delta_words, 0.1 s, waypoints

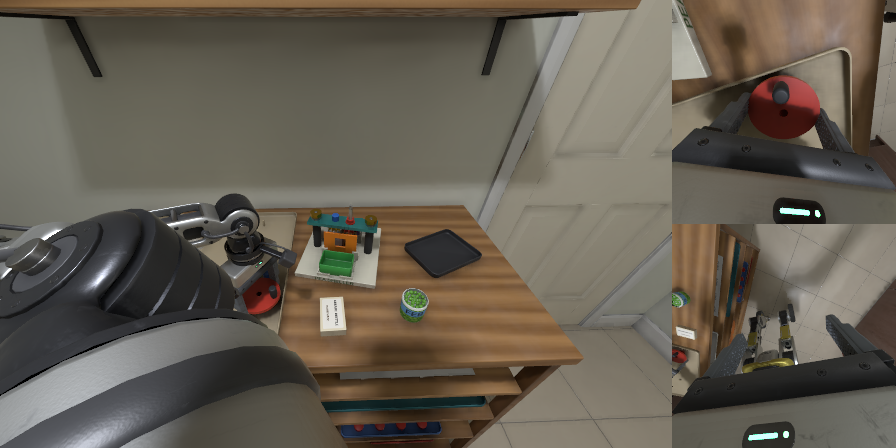R 365 128 -40, 0 100 0, 60 0 -80, 110. L -165 455 348, 0 100 0, -49 0 -87, 87. Base. Head 53 37. Camera 493, 0 60 80, 100 0 0

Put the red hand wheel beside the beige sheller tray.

R right 0 L right 0 tipaway 0 open 17 B500500500 E495499
